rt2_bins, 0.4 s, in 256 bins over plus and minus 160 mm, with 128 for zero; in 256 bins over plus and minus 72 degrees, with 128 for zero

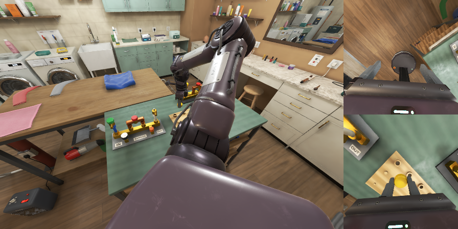R 235 -682 122, 0 0 -100, 10 -100 0, 35. L 470 100 334, 0 0 -100, 0 -100 0, 110. Base. Head -70 44. Camera 82 -80 615, 24 -68 -69, -94 -34 0

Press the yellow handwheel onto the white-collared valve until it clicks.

0 171 179 162 128 127 111 255 128 128 128 128 128 128 0 128 128 128 128 128
